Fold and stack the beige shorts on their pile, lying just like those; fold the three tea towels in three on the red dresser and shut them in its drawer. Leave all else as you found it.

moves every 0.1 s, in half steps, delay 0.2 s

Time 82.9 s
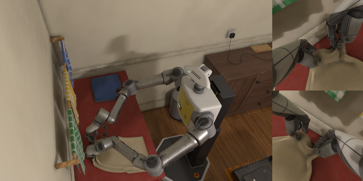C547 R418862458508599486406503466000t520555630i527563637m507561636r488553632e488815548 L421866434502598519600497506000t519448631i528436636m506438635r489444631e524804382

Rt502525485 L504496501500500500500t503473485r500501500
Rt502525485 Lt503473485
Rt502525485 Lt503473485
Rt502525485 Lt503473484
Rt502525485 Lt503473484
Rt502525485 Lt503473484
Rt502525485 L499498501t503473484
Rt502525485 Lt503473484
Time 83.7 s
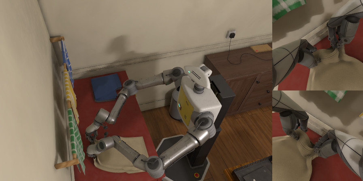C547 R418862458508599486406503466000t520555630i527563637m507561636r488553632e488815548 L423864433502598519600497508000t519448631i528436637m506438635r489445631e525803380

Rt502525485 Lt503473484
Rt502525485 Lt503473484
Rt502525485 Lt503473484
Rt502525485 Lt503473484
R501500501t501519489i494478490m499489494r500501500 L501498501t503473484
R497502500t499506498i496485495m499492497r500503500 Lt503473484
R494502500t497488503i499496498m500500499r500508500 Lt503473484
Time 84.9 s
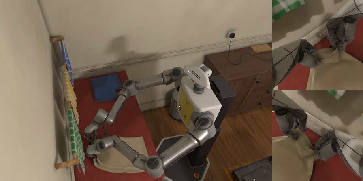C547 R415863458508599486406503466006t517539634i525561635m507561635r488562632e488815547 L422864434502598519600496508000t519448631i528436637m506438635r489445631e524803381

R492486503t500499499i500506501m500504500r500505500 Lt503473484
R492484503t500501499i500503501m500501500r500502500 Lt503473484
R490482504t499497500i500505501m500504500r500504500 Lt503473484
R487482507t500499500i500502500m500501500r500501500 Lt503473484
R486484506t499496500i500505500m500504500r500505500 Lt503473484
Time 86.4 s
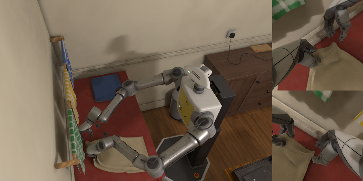C547 R405860460508599486406503466045t514520634i525581635m507582635r488582631e486810542 L422864434502598519600496508000t519448631i528436637m506438635r489445631e524803381

Lt503473484
Lt503473484
L504496501t503473484
R504498501 L507492501t503473484
R506496506 L514484503t503473484
R506494508 L521476504t503473484
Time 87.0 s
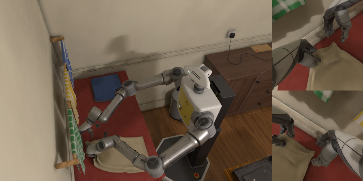C547 R405860460508599486406503466057t513514634i525587635m507588635r488588631e486810542 L422863434502598519600497508000t519448631i528436637m506438635r489445631e524803381

R507492510 L526470505t503473484
R507494510 L528468505t503473484
R507494510 L527468507t503473484
R507494510 L526468505t503473484
R507494507 L523472505t503473484
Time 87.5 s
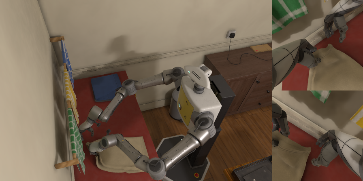C547 R406859462508599486406503466057t513514634i525587635m507588635r488588631e486811544 L428857435502598519600497508000t519448631i528436637m506438635r489445631e527801376

R506496506 L516480504t503473484
L510486504t503473484
Lt503473484
R501496501 Lt503473484
L503498500t503473484
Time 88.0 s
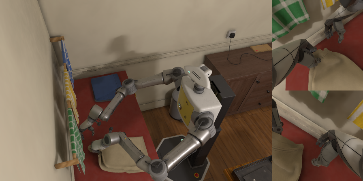C547 R407859463508599486406503466057t513514634i525587635m507588635r488588631e486811546 L432852436502598519600497508000t519448631i528436637m506438635r489445631e528798373

Lt503473484
Lt503473484
Lt503473484
Lt503473484
Lt503473484
Lt503473484
Lt503473484
Lt503473484
Lt503473484
R503498500 Lt503473484
R501498496 Lt503473484
R498498490499498499500 Lt503473484
R495498485498496496500 Lt503473484
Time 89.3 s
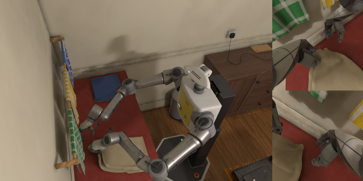C547 R407859463508599486406503466057t513514634i525587635m507588635r488588631e486811546 L432852435502598519600496508000t519448631i528436637m506438635r489445631e528798373

R495500479498494496500 Lt503473484
R494500475498494496500 Lt503473484
R494502472497492494500 Lt503473484
R495504473497492494500 Lt503473484
R499506475497492494500 Lt503473484
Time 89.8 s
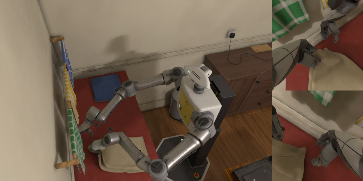C547 R405859457513598486408506461057t513514634i525587635m507588635r488588631e486809539 L432852435502598519600496508000t519448631i528436637m506438635r489445631e528798373

R504510479497492494500 Lt503473484
R508516480497494494500 Lt503473484
R511524483498494496500 Lt503473484
R512530487498494496500 Lt503473484
R513532490498494496500 Lt503473484
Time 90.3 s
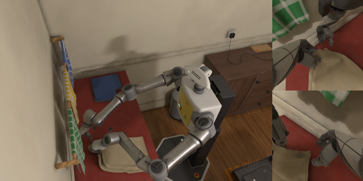C547 R405863450520597484412511455057t513514634i525587635m507588635r488588631e487806527 L432852435502598519600497508000t519448631i528436637m506438635r489445631e528798373

R514532491497496497500 Lt503473484
R515532495 Lt503473484
R517530500500500500500 Lt503473484
R520524502 Lt503473484
R521516504 Lt503473484
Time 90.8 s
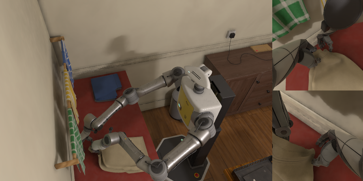C547 R407873447524596484414513451057t513514634i525587635m507588635r488588631e489809520 L432852435502598519600497508000t519448631i528436637m506438635r489445631e528798373

R520510505 Lt503473484
R519504507e497504514 Lt503473484
R516500507e497500511 Lt503473484
R511498505 Lt503473484
Lt503473484
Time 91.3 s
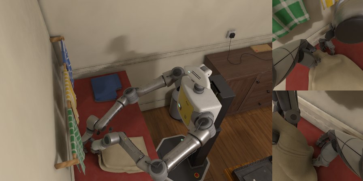C547 R411877448523596484414513451057t513514634i525587635m507588635r488588631e489813525 L432852435502598519600496508000t519448631i528436637m506438635r489445631e528798373

Lt503473484
Lt503473484
Lt503473484
Lt503473484
Lt503473484
R506496503 Lt503473484
Lt503473484
Lt503473484
Lt503473484
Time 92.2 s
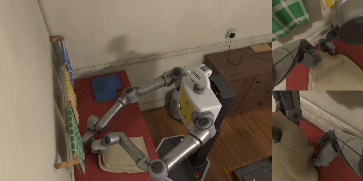C547 R412877448524596484414513451057t513514634i525587635m507588635r488588631e489813527 L432852435502598519600496508000t519448631i528436637m506438635r489445631e528798373

Lt503473484
Lt503473484
Rt500499500i500501500m500501500r500501500 Lt503473484
R504494504499500499500 Lt503473484
R504490507496498499500 Lt503473484
R504484510494498497500t500497500i500503500m500502500r500503500 Lt503473484
R506482511491498495500t500498500i500502500r500501500 Lt503473484
R505478513489498495500t499495500i500504500m500505500r501504500 Lt503473484
R506476511489498495500t500499500i500501500m500501500r501501500 Lt503473484
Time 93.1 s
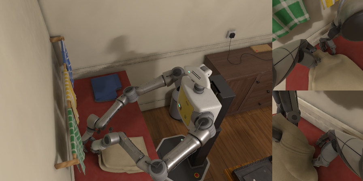C547 R412875449525595482414513450059t512513634i525589635m507589635r488589631e489813528 L432852435502598519600496508000t519448631i528436637m506438635r489445631e528798373

R510474510489498495500t499496500i500504500m500504500r500504500 Lt503473484
R512476511489498495500t500498500i500502500m500501500r500502500 Lt503473484
R513478510491498495500t499495500i500505500m500505500r500505500 Lt503473484
R513480507493498496500t500498500i500501500m500501500r500501500 Lt503473484
R511484505494498497500t499496500i500504500m500504500r500504500 Lt503473484
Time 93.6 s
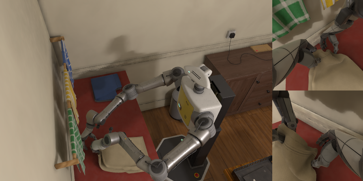C547 R414870451530591473416512447068t512509634i525593635m507593635r489594631e488814535 L432852435502598519600496508000t519448631i528436637m506438635r489445631e528798373

R510490504496500496500t499496500i500503500m500503500r500504500 Lt503473484
Lt503473484
Lt503473484
Lt503473484
Lt503473484
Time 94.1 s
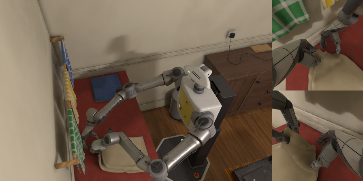C547 R416867451533589469417512446078t511504634i525598635m507598635r489599631e488814539 L432852435502598519600496508000t519448631i528436637m506438635r489445631e528798373

Lt503473484
Lt503473484
Lt503473484
Lt503473484
Lt503473484
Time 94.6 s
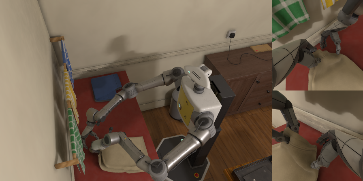C547 R416867451533589469417513446079t511503634i525598635m507598635r489600631e488814539 L432852435502598519600496508000t519448631i528436637m506438635r489445631e528798373

Lt503473484
Lt503473484
Lt503473484
Lt503473484
Lt503473484
Lt503473484
Lt503473484
Lt503473484
Lt503473484
Lt503473484
Lt503473484
Lt503473484
R503498500 Lt503473484
R503502500 Lt503473484
R503506497 Lt503473484
R503512494 Lt503473484
R503516491t500498500r500499500 Lt503473484
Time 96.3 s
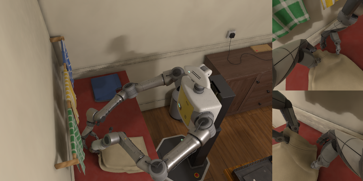C547 R415867451533589469417513446079t511503634i525598635m507598635r489600631e488814538 L432852435502598519600496508000t519448631i528436637m506438635r489445631e528798373

R505516489t500503500i500497500m499498500r500495500 Lt503473484
R507512487t500499500i500498500r500498500 Lt503473484
R508510486t501503500r500499500 Lt503473484
R510508487t500501500i500498500m500499500r500499500 Lt503473484
R510504493t500510500i499494500m500497500r500495500 Lt503473484
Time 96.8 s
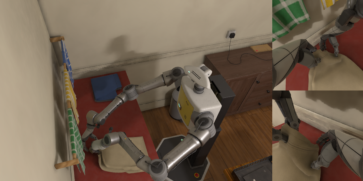C547 R416871448534589469417513446077t511504634i525596635m506597635r489596631e489815534 L432852435502598519600496508000t519448631i528436637m506438635r489445631e528798373

R507500496t500499500i500499500m500499500r500499500 Lt503473484
Rt500499500i500499500 Lt503473484
Rt500498499i500503500 Lt503473484
Ri500499500m500498500r500499500 Lt503473484
Rt501503500 Lt503473484
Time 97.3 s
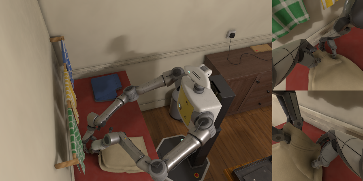C547 R417873446533589469417513446072t511506634i525594635m506595635r489595631e489816532 L432852435502598519600496508000t519448631i528436637m506438635r489445631e528798373

Rt500511500i500492500m500495500r500495500 Lt503473484
Rt501523498i499486499m500493499r500492500 Lt503473484
Rt502529496i499482498m500490499r500492500 Lt503473484
Rt501522496i499485498m500489499r500492500 Lt503473484
R506498503t500510498r500493500 Lt503473484
Rt498498501i500500501m500497500r500497500 Lt503473484
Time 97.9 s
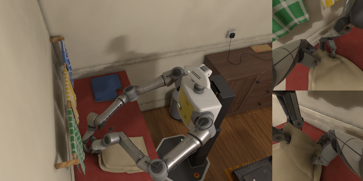C547 R417873446533589469417513446042t515526633i524580635m506587634r489588631e489816532 L432852435502598519600496508000t519448631i528436637m506438635r489445631e528798373

Rt497486503i501509502m500504501r500502500 Lt503473484
Rt496481503i501514502m500507501r500506500 Lt503473484
Rt497484502i501512501 Lt503473484
Lt503473484
Lt503473484
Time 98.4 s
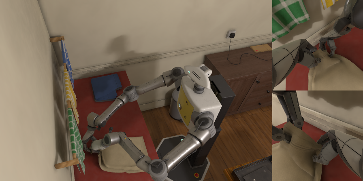C547 R417873446533589469417513446043t514524634i524581635m506584635r489585631e489816532 L432852435502598519600496508000t519448631i528436637m506438635r489445631e528798373

Lt503473484
Rt500502500i500498500m500499500r500498500 Lt503473484
Rt501505499r500495500 Lt503473484
Rt501511499i500495500m500498500r500494500 Lt503473484
Rt501515498i500493499m500497500 Lt503473484
Rt501517497i499491498m500495499r500497500 Lt503473484
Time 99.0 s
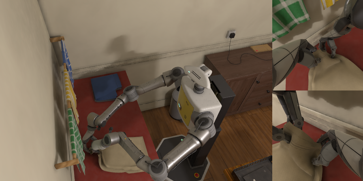C547 R417873446533589469417513446052t513518634i525586636m506586635r489585631e489816532 L432852435502598519600496508000t519448631i528436637m506438635r489445631e528798373

Rt501519496i499489498m500492499r500496500 Lt503473484
Rt500513497i499491499m500493499r500495500 Lt503473484
Rt499506499m500494500r500495500 Lt503473484
Rt499501500m500496500r500494500 Lt503473484
Rt498498501i501500500r500495500 Lt503473484
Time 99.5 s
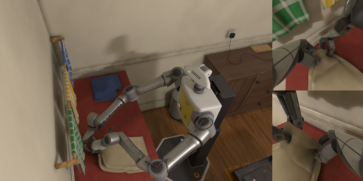C547 R417873446533589469417513446019t517540630i524572634m506577634r489578631e489816532 L432852435502598519600496508000t519448631i528436637m506438635r489445631e528798373

Rt499499501i501499500m500497500r500496500 Lt503473484
Rt499502500i500498500r500497500 Lt503473484
Rt500507499i500496500m500497500 Lt503473484
Rt501517494i499490498m500493499r500498500 Lt503473484
Rt502523491i499486496m500491498r500498500 Lt503473484
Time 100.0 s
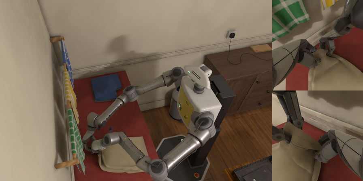C547 R417873446533589469417513446016t517539632i524570634m506573634r489571631e489816532 L432852435502598519600496508000t519448631i528436637m506438635r489445631e528798373

R506496503t502522489i499486495m500490497r500497500 Lt503473484
Rt501520490i499486495r500496500 Lt503473484
Rt502522489i498484495m500493498r500496500 Lt503473484
Rt501521490i498485495 Lt503473484
Rt502523488i497483494m500492497r500497500 Lt503473484
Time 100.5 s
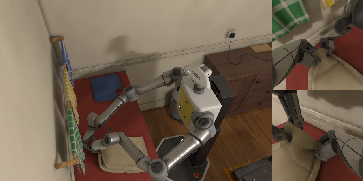C547 R417873446533589469417513446001t519548629i525565633m506566633r489567631e489816533 L432852435502598519600496508000t519448631i528436637m506438635r489445631e528798373

Rt502524487i498482493m500491497r500497500 Lt503473484
Rt502524487i498481493 Lt503473484
Rt502525487m500491497 Lt503473484
Rt502525487r500499500 Lt503473484
Rt503526486i496481492m500490496r500498500 Lt503473484
Rt503526486 Lt503473484
Rt503526486i496480492 Lt503473484
Rt503526486 Lt503473484
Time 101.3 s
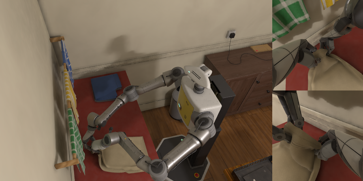C547 R417873446533589469417513446000t519549630i525565635m507565634r489561631e489816533 L432852435502598519600496508000t519448631i528436637m506438635r489445631e528798373

Rt503526486 Lt503473484
R506498503t503527486m499490496 Lt503473484
Rt503527486 Lt503473484
Rt503527486i497479492m499489496r500499500 Lt503473484
Rt503527485i497478491 Lt503473484
Rt503527485 Lt503473484
R503494503t503528485i497478491m500489495r500499500 Lt503473484
R504492507500500503500t503528485 Lt503473484
R507486513502502504500t503528485 Lt503473484
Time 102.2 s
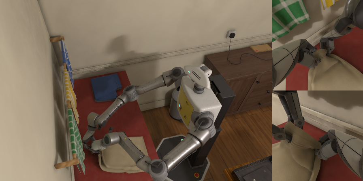C547 R417873446533589469417513446000t519549631i525565635m506564635r489560631e489817533 L432852435502598519600496508000t519448631i528436637m506438635r489445631e528798373

R509480520502504504500t503528484i496477490m500488495r500499500 L504496501t503473484
R510472524503504506500t503528484 L506496500t503473484
R513466529503506506500t503529484 L507496498t503473484
R519462532503508508500t503529484i494478491 L508494500t503473484
R523458533504508510500t503529484e500496555 L511492500t503473484
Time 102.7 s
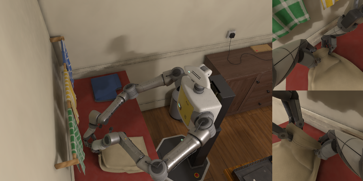C547 R418869450529591470415510448000t519549631i527564635m507564635r489558631e489817541 L432852435502598519600497508000t519448631i528436637m506438635r489445631e529798373

R529456531504508510500t503529484 L514492500t503473484
R532456525504508507500t503529484i497476490r500499500 L514492500501500501500t503473484e503494494
R534460519503506506500t503529484 L517490502t503473484
R536462518503504506500t503529484 L521486501504498501500t503473484
R540462516503504503500t503529484m500488495 L526482502t503473484
